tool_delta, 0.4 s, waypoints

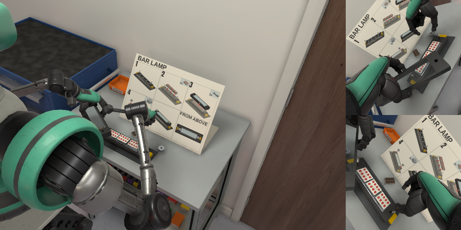R -84 826 816, 1 100 0, 13 0 99, 27, tips 15 18 124, 15 76 126, 7 43 74, -10 41 66, -21 39 59. L -272 812 871, 1 100 0, -86 0 -51, 47, tips 15 -16 124, 25 -78 125, 7 -78 125, -10 -43 56, -22 -42 51. Base. Camera 939, 3 67 74, 100 -5 0

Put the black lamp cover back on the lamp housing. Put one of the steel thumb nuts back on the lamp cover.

R467498508500500464500t500500500i499500500m500500500r500500500l500500499 L551459491500500472485t504458485i498523495m499521494r500501500l501500500 B500500500
